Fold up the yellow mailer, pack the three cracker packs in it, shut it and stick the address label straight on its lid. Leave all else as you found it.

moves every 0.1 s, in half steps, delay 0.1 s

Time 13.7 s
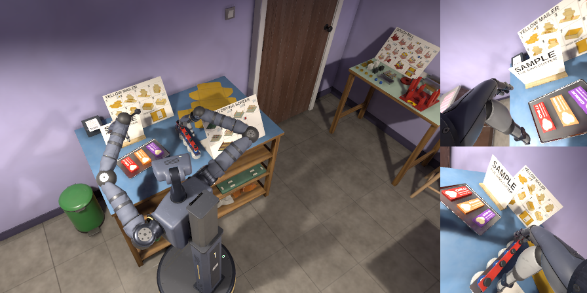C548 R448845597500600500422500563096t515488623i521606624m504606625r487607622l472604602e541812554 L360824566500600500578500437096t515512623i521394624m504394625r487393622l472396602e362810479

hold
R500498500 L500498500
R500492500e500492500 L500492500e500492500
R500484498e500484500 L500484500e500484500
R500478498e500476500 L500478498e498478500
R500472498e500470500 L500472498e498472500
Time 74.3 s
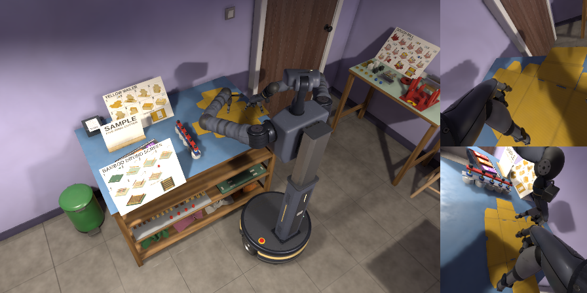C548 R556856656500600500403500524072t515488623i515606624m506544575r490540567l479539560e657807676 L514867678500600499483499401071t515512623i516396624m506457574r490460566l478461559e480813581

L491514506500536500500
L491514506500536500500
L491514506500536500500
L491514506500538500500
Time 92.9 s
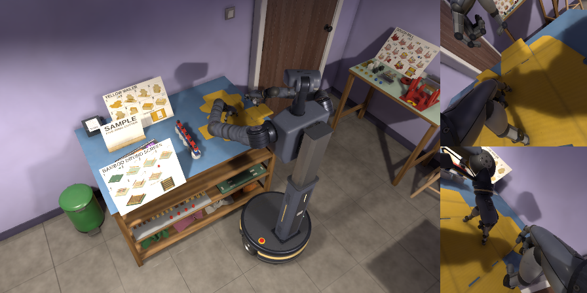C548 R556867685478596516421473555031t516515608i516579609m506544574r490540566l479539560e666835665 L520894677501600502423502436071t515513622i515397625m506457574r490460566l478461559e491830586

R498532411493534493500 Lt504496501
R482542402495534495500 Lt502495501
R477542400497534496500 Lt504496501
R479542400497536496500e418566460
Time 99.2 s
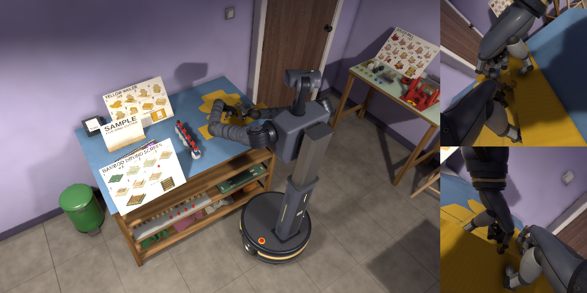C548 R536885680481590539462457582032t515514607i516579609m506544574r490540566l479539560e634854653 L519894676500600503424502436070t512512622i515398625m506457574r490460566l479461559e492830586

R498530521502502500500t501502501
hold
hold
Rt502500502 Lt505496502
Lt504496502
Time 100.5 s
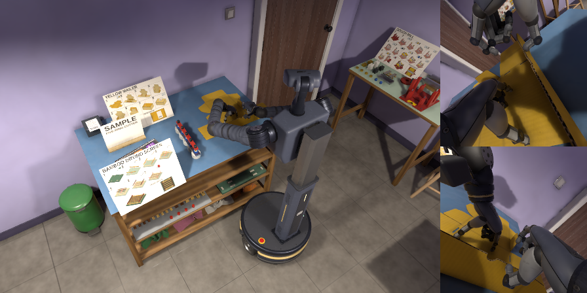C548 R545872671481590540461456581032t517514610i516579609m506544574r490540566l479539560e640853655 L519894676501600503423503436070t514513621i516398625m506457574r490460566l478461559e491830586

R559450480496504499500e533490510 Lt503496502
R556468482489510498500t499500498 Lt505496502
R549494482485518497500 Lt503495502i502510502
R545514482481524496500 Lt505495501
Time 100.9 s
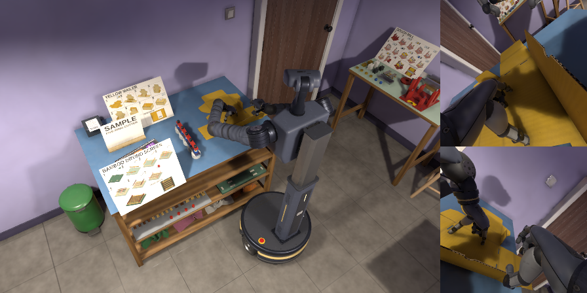C548 R559863666483592536467461586032t516514608i516579609m506544574r490540566l479539560e647852656 L519894677501600503423503436070t514513621i516398625m506457574r490460566l478461559e491830586

R543524483477526497500 Lt504495501
R541524483479526496500 Lt502495502
R536520486481524496500e498526472 Lt504496502
R522514487485518499500e488558433 Li501511503
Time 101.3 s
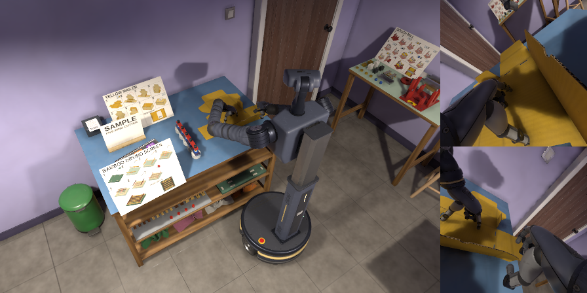C548 R569868661491597523484475596032t516514608i516579609m506544574r490540566l479539560e648857651 L519894677501600503423503436070t514513621i516398625m506457574r490460566l478461559e491830586

R522516489485518497500e478596366 Lt500495501
R535526491483522495500e477590350 Lt503495501i501510502
R541536492483524495500e483560369 Lt502495501
R526560497489516496500e507536407 Lt505495502
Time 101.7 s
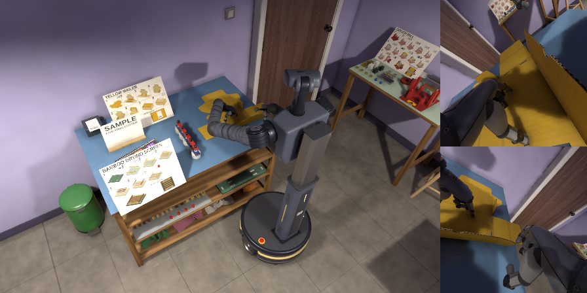C548 R576872657495599512498488599032t516514608i516579609m506544574r490540566l479539560e644874623 L519894676501600503423503436070t513513621i515398625m506457574r490460566l478461559e491831586

R506586501e533520430
R499600504e542510446 Lt503495502
R499598504e541504463
R496564503 Lt504495501
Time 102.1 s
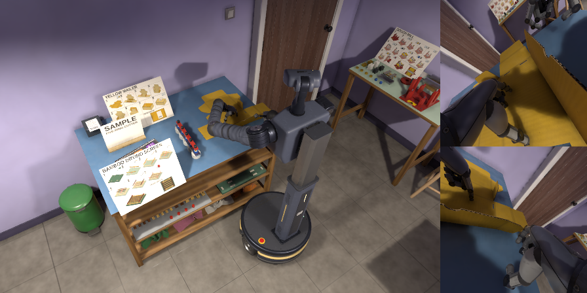C548 R577892657497599510501490599032t515514608i516579609m506544574r490540566l479539560e652877611 L519894676501600503423503436070t514513621i515398625m506457574r490460566l479461559e491830586

R496524503 Lt501495502
Lt505495502
Lt503495502
Lt505495502
hold
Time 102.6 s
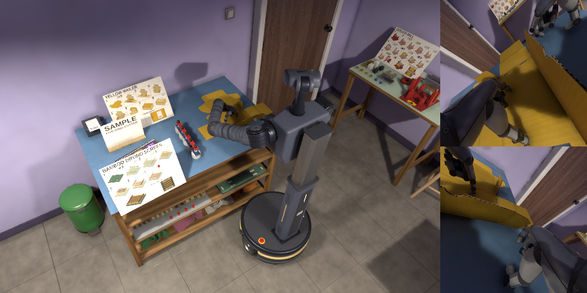C548 R577894657496599511501489599032t515514608i516579609m506544574r490540566l479539560e653877610 L519894676501600503423503436071t514513622i515398625m506457574r490460566l478461559e491830586

Lt500495501
R499502504 Lt505495501
Lt504495501
Lt505495502
hold
Lt503495502i503510503
R496502503 Lt504495501
hold
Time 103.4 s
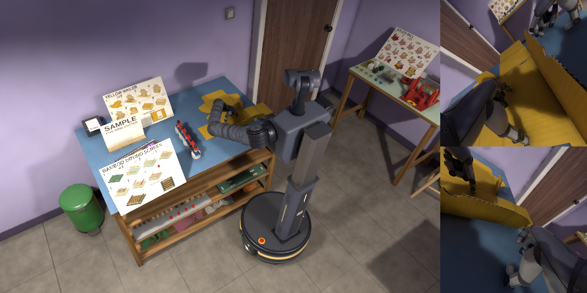C548 R578894657496599511501489599032t515514608i516579609m506544574r490540566l479539560e653877610 L519894676501600503423503436070t514513622i515398625m506457574r490460566l478461559e491830586

hold
hold
Lt505496502i502510502
Lt504496502
hold
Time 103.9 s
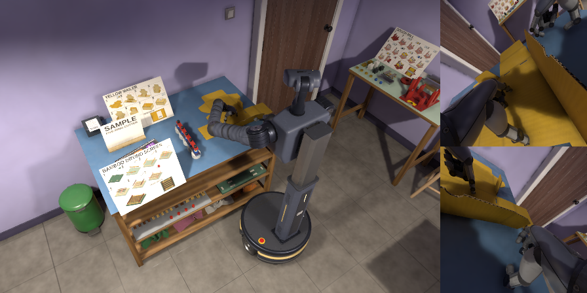C548 R577894657496599511501489599032t515514608i516579609m506544574r490540566l479539560e653877610 L519894676501600503423503436070t514513621i516399625m506457574r490460566l478461559e491831586

hold
Lt500495501
Lt505495501
Lt504495501
Lt504495502
Lt500495502i501511503
hold
Lt503495502
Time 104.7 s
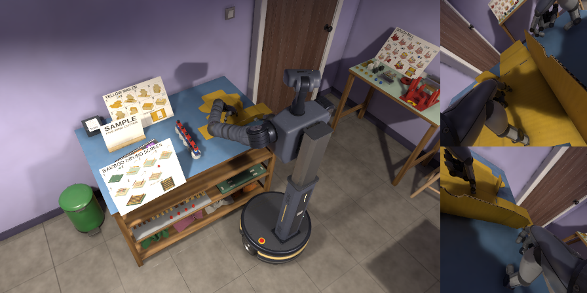C548 R577894657496599511501489599032t515514608i516579609m506544574r490540566l479539560e653877610 L519894676501600503423503436070t514513621i515398625m506457574r490460566l478461559e491831586

Lt504495501i502510502
hold
Lt505495502i502509502
Lt505495502
Li502510502
hold
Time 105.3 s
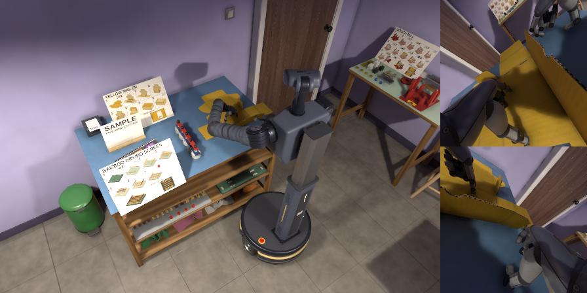C548 R577894657496599511501489599032t515514608i516579609m506544574r490540566l479539560e653877610 L519894676501600503423503436070t514513621i515398625m506457574r490460566l479461559e491830586

Lt502495502
Lt504495502
Lt500495502
Lt505495502
hold
Lt503495501
Lt505495501i502510503
Lt504495501
Lt505495502
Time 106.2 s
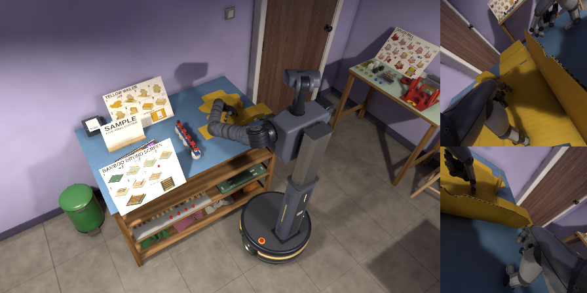C548 R577894657496599511501489599032t515514608i516579609m506544574r490540566l479539560e653877610 L519894676501600503423502436071t514513622i515398625m506457574r490460566l479461559e491830586

R493502518 Lt503495501
R484502540500494500500 Lt505496501
R482502551498484500500 Lt505495501
R492500549496474503500 Lt503495501
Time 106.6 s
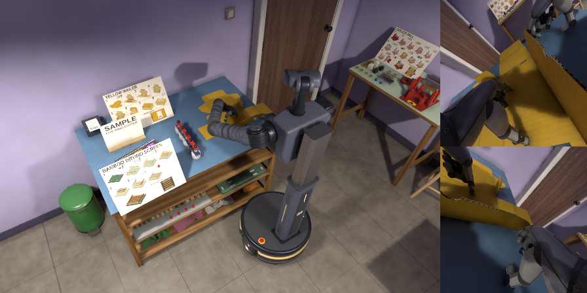C548 R576894661496599511499489599032t515514608i516579609m506544574r490540566l479539560e652877612 L519894676501600503423502436070t514513621i515398625m506457574r490460566l479461559e491830586

R495496546495468507500 Lt505495502i502510502
R492494542496466511500 Lt503495502
R487496535495466513500e539480539 Lt502495502
R484498530493466514500e536478537 Lt504495501
